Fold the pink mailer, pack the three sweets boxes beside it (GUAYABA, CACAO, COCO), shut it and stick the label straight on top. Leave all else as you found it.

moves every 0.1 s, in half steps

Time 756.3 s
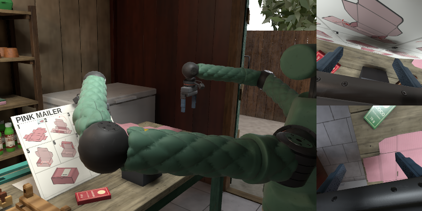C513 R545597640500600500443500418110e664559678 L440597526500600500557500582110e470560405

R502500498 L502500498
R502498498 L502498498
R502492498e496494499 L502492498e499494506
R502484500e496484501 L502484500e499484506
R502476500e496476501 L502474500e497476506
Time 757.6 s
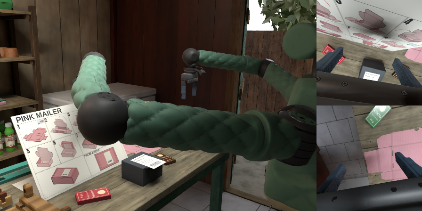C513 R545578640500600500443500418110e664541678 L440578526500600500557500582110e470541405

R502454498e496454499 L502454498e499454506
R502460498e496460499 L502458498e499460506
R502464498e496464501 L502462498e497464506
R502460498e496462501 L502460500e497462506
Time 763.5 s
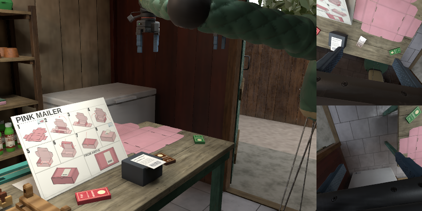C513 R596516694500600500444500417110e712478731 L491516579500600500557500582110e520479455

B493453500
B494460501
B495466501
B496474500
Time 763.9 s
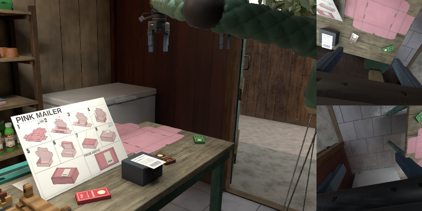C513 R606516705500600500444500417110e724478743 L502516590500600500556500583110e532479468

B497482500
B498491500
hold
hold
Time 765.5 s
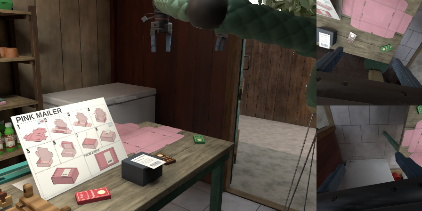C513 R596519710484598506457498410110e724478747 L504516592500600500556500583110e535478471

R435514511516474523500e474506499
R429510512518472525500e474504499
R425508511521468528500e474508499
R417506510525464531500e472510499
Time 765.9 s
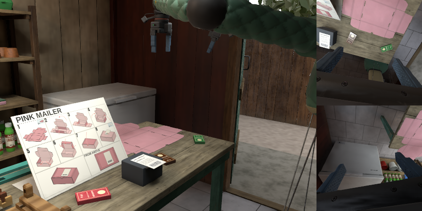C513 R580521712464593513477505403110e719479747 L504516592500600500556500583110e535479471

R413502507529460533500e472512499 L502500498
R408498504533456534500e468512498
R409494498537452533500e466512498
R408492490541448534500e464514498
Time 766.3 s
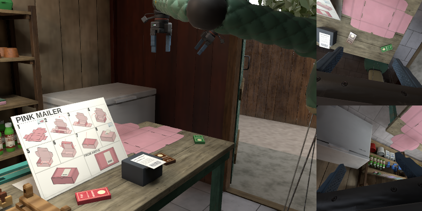C513 R561521713440578517506526404110e714481746 L504516592500600500556500583110e535479471

R407486484546446537500e464518498
R409484474550444537500e464520498
R414482460555440536500e462520497
R420482449560438537500e458518495
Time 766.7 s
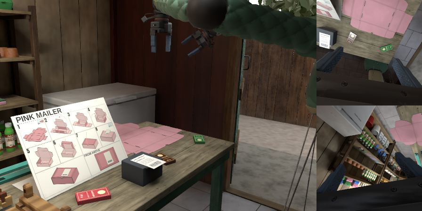C513 R545518708420558513528557423110e707484746 L504516592500600500556500583110e535479471

R428482438564436538500e458522495
R438488424566436538500e458528495
R449490412570434539500
R461496400574432542500
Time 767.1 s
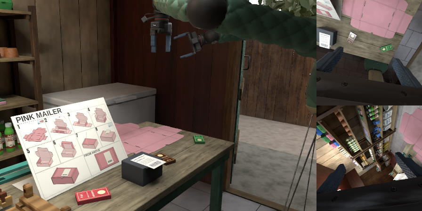C513 R530515691405529490531594483110e699487744 L504516592500600500556500583110e535479471

R472498392576432544500
R485502388576432544500
R494504383577432548500
R505508389574434550500
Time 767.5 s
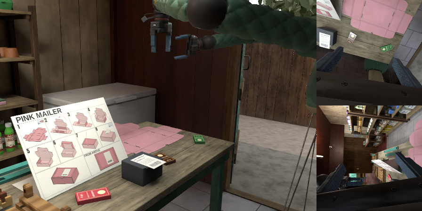C513 R526516668411514456493591542110e691491743 L504516592500600500556500583110e535478471

R512514397573436549500
R518514410571440549500
R523522417569442547500
R525532427569442547500e454524484
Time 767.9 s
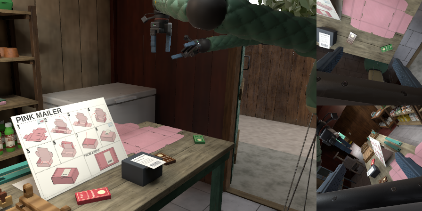C513 R530519649431516429444551565110e683495740 L504516592500600500556500583110e535479471

R525542437567442544500e456530484
R526554454566444542500e458532484 Le497502508
R526558466562446539500e460526483 Le497504508
R526568478563446535500e458524482
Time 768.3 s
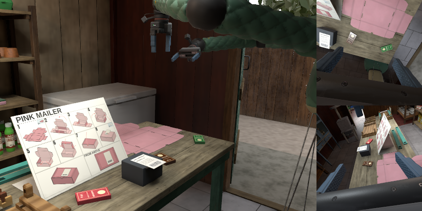C513 R535531640455535418412501548110e675500737 L504516592500600500556500583110e535479471

R522572490561448533500e461524481 Le497506508
R520572503560450529500e463524481 Le497506508
R518574513559452525500e463524481 Le497506508
R514570525557454522500e463522481 Le499496508
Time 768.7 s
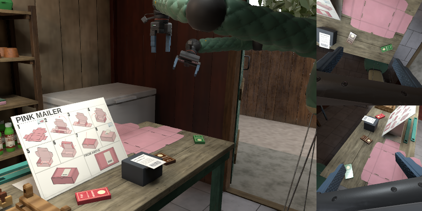C513 R538546642474562426405469508110e668504734 L504516592500600500556500583110e535480471

R509564532553454520500e467518482
R507562540550458515500e463524479
R504556545549462511500e467524480
R502546547547464508500e467514480
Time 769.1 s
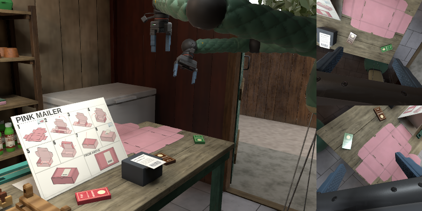C513 R538558650486583446413464468110e663508731 L504516592500600500556500583110e535478471

R503544549544466506500e473516483
R501536551542468503500e475518483
R499528551538472503500e475516483
R500524549535476500500e475512483
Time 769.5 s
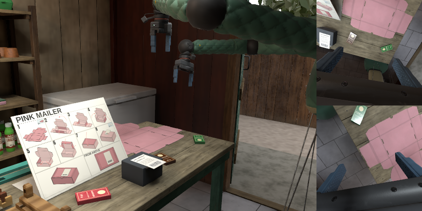C513 R538566661493595469424475440110e658511728 L504516592500600500556500583110e535478471

R500518545531480499500e480514486
R499512540529482497500e476512484
R500512536527484497500e478514484
R500508535523486498500e482514487
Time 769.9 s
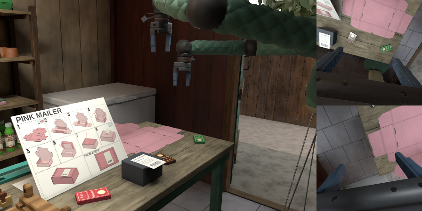C513 R537568669498599488432490427110e655514725 L504516592500600500556500583110e535478471

R501508531519488497500e488514490
R502502525516490499500e489508492
R501500518513492498500e489502492
R502500513509496497500e489502492
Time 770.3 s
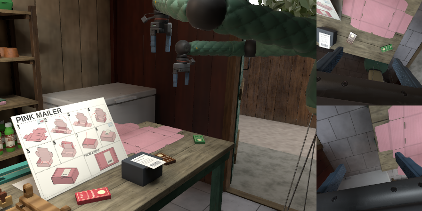C513 R537569674500600498437498422110e654515724 L504516592500600500556500583110e535479471

R503500509506498499500e489508492
R503502505e493508495
hold
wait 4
R506498501
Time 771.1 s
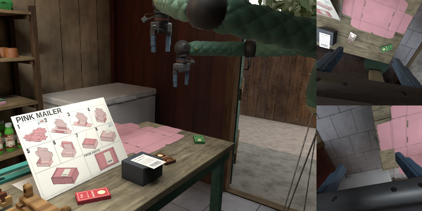C513 R537569675500600500438500422110e653516724 L504516592500600500556500583110e535478471

R508498501500498500500
hold
R504500501500500500500
hold
hold
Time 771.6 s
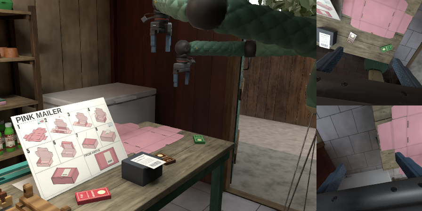C513 R537569675500600500438500422110e654515724 L504516592500600500556500583110e535478471

R473528491500500502493 L494540509497500495500
R444554484498500502485 L485580516494502491500
R427574479 L478608520490502488500e482534544
R428570481498500502481 L478600519490502488497
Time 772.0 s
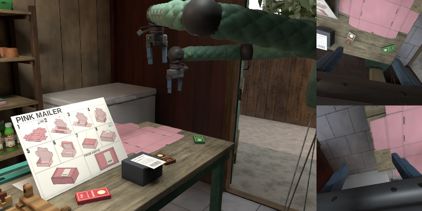C513 R526580672500600499438499422088e646520718 L500532595507600495557500582110e533483476

R431566478497500504500 L484598520490502488500
R430566480497500504493 L484598520492502488496
R429568479497500504500 L482600519492502490500e485540552
R429570479499500504492 L478602519492502488500e486536556
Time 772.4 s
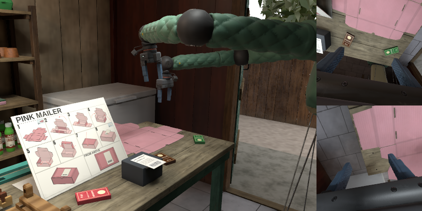C513 R513592668499600497438497422081e634527706 L497550599514598489558500581106e530491485

R429570479499500506500 L480600521492502488500
R429568479497500506493 L480600519492502488497
R429568479 L482600519492502490500
R434562480 L480598519492502490500
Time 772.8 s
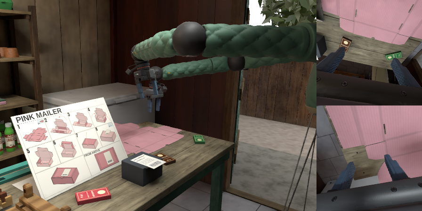C513 R496608663497600495438494422066e622533689 L491574603524595482560500580103e527500496

R460538487 L480598519492502490500e492546578
R485516495499500504500 L480600521492504488500
L482594521492504490500
L482598521492502490497
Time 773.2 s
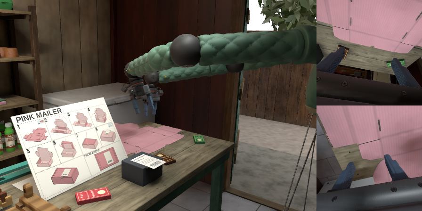C513 R492611662496600494438493422066e618535682 L487594607531592475561500579103e526510510

L480600519492502490500e506562594
L481592517492502490500e513558590
L490560510e509540565
L499520504498500498500
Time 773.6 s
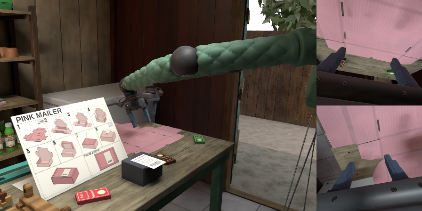C513 R492612662496600494438493422066e618535682 L483610610537588471562500579100e528520525

hold
hold
hold
hold
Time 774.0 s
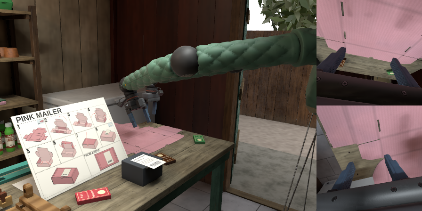C513 R492611662496600494438493422066e618535682 L483610610537588471562500579100e528520525

L502500500
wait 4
L506498501
hold
hold
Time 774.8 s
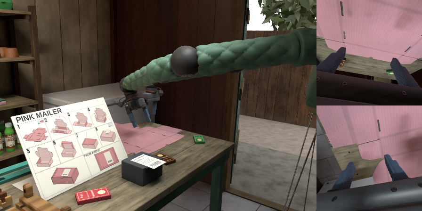C513 R492611662496600494438493422066e618535682 L483610610537588471562500579100e528520525

hold
R504532499 L504530501
R502568498 L504562501
R502586498 L504580501
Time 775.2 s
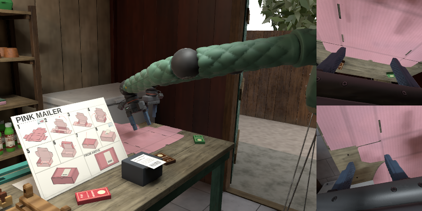C513 R492618662496600494438493422066e618539679 L484616610537588471562500579100e529524527

R500578500 L502574500e511542539
R502560498 L504564501
R504540499 L504546501
R504516499 L504532499
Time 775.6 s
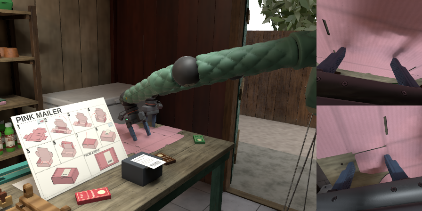C513 R491631662496600494438493422066e617545674 L483629610537588471562500579100e530531531

L507524497
L507524495
L509530495
L509532494
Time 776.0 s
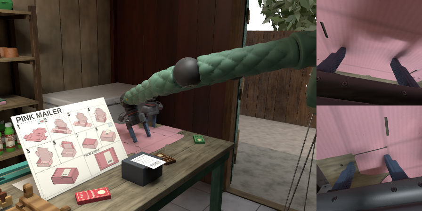C513 R492631662495600495438493421066e616545673 L484630610537588471562500579100e531532532

hold
hold
R497504493 L509534494
R494504489 L509536494
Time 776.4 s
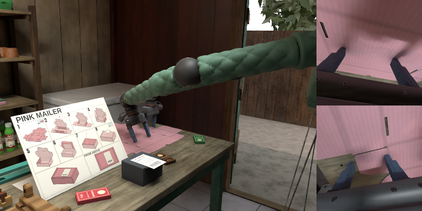C513 R492631661496600495438493422067e616545672 L484630610537588471562500579100e531532532

R490504486 L509538494
R491502484
R492498488
R495492491498500502500
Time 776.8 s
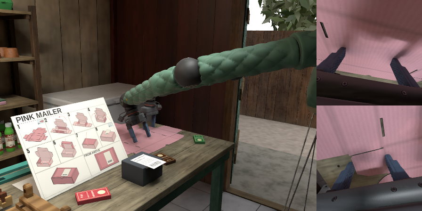C513 R490631660496600496438494422068e614545668 L484630610537588471562500579100e531532533

R495482491
R494474489
R490468486
R489466484
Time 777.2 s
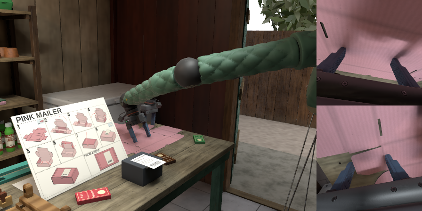C513 R490627660497600496438495422069e614542670 L483630610537588471562500579100e531533533

R485462479493500505500
R484462475488500508500
R479462470486498512500
R476466463483498513500
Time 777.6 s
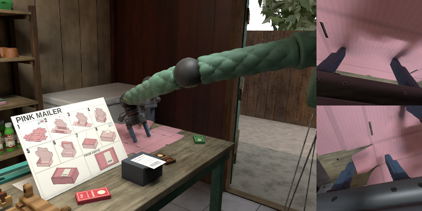C513 R487619657493599491438489422068e614539672 L483630610537588471562500579100e531533533

R472472461483500515500
R471482458481500515491
R469496456476500520500
R471512458469498525476
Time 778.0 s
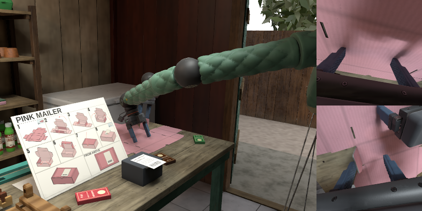C513 R481612649484597480440474424058e614539672 L483630610537588471562500579100e531533533

R476532465465500526500
R481542472465500528491
R484544477467500527500
R487536481469500525500
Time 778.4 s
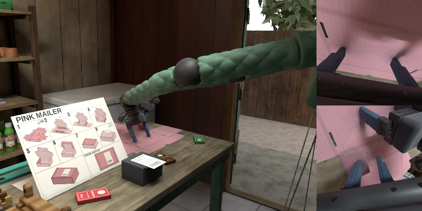C513 R477619643468585459447447433032e618551673 L483630610537588471562500579100e531533533

R491542484474500520500
R494538491483502515500
R497526493490502508500
R500504498495502503497
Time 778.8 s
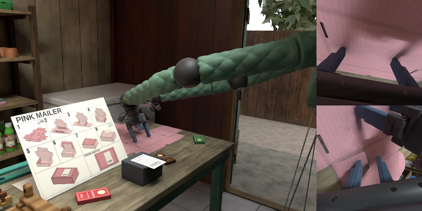C513 R475625641459575448453434442031e621559670 L483630610537588471562500579100e531532533

R505474505499512496500
R514444511502524488500
R531424520503532484503
R545428520501534484508
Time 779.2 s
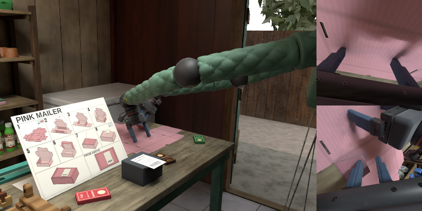C513 R478616642456578455441437449030e626556681 L483630610537588471562500579100e531532533

R555450512501534482500e540476572
R557468500501534482506e537482557
R559488486501534482500e531490544
R560498482501534482506
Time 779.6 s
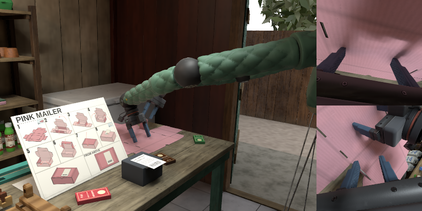C513 R489608643456583467424446465043e634551695 L483630610537588471562500579100e531532532

R561504476501536482500
R561504478501536482506
R559506474501534482500
R556508471501534482506
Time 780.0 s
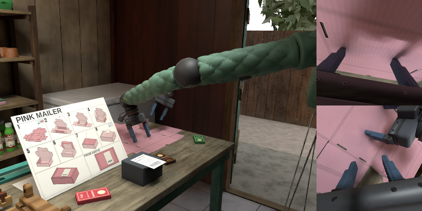C513 R502609639460589478411456486055e638549701 L483630610537588471562500579100e531533533

R553512463501534482500
R545512461503534482504
R541516454503536482500
R534520447501536482504
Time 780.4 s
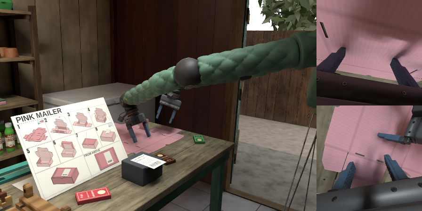C513 R511611630467594489406468509065e637549700 L483630610537588471562500579100e531533533

R529522440501534482500
R525524437501534482503
R522524435503534482500
R521524441503534482500
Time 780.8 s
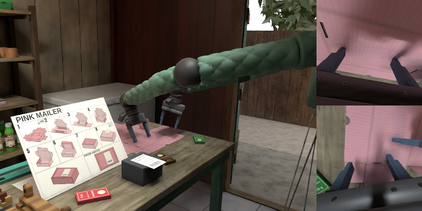C513 R516615620476597496407478529072e632552692 L483630610537588471562500579100e531533533

R513514460502522488500
R507506485
hold
hold
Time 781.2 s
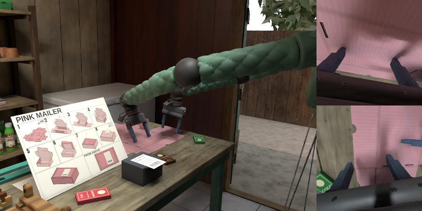C513 R519617613482598500410484541072e629553687 L483630610537588471562500579100e531533533

hold
hold
R498502500
hold
hold
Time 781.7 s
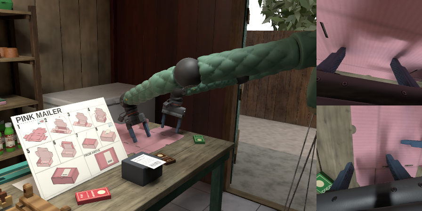C513 R518617613482598500410484540072e629553687 L483630610537588471562500579100e531533533

hold
R497522491501514494500
R495542481500528486500
R493554470501536482500
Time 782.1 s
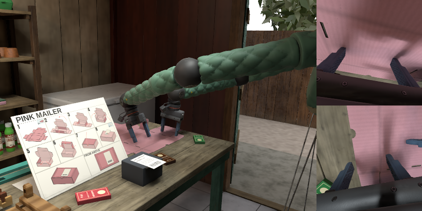C513 R517623610489599502415490551072e626555683 L483630610537588471562500579100e531533533

R494548477503532484500
R497542485502522490500
R498532498
R500522502
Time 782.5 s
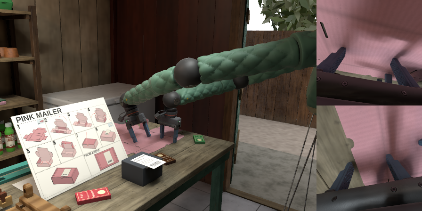C513 R517631608495600504422494562072e623558674 L483630610537588471562500579100e531533533

R500514502
R495508505
R490504510
R485504514
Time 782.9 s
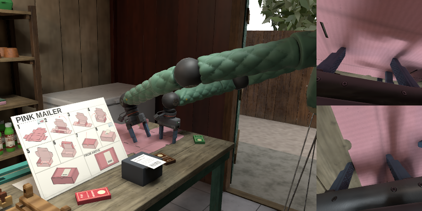C513 R515631609496600503422494562073e623559673 L483630610537588471562500579100e531533533

R488502512
R490498510
R490490508
R490480508e498496500
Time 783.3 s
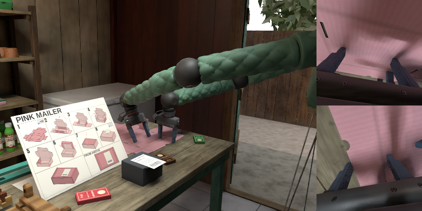C513 R515630609497600503421495561075e622558673 L483630610537588471561500579100e531533533

R490474508501500504507
R488474510
R486472512
R485474514499502506500
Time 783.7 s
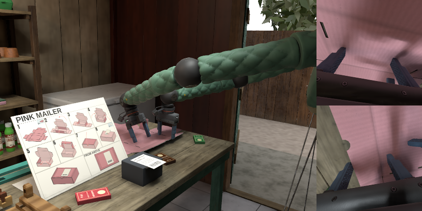C513 R514625610497600503421496561075e622557674 L483630610537588471561500579100e531533533

R485476514499502508500
R495492507501502506500
R507510497506502501500
R517536487
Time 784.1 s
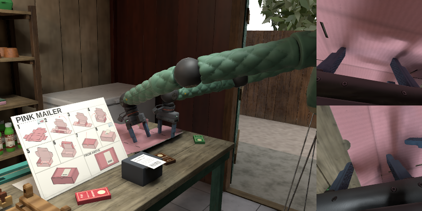C513 R514624610495600504422494562072e622556675 L483630610537588471561500579100e531532533

R519548485
R516540491
R504520499
R495506505
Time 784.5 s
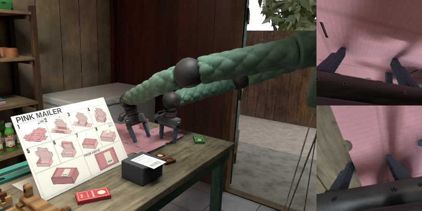C513 R516631608495600504422493562072e623559674 L483630610537588471561500579100e531532533

R490502508
R490496508
R493492507
R492482509
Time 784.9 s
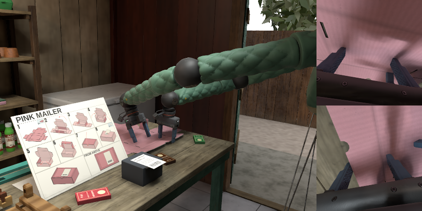C513 R514630609495600504422494562074e622558673 L483630610537588471561500579100e531532533

R490474510500500502500
R485468514497500506500
R481468517492500509500
R478468520488500510500
